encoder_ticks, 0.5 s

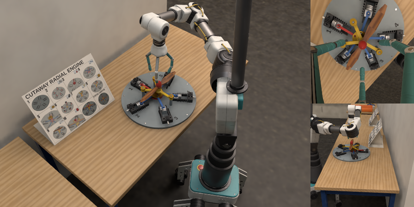R joints 107 65 -76 122 -74 107 90, 388 -231 199, 1 0 -100, -86 50 -1, 100, tips 0 -57 200, 48 28 200, -48 28 200. Torso joints 253. Base. Camera 203 957 1346, 11 -64 -76, -99 -16 -1
3267,2783,1183,3436,1202,3264,3077,100,0,-57,200,48,28,200,-48,28,200,253,0,0,2048

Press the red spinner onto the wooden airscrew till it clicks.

3301,2762,1208,3404,1241,3308,3082,107,0,-60,200,52,30,200,-52,30,200,253,0,0,2048
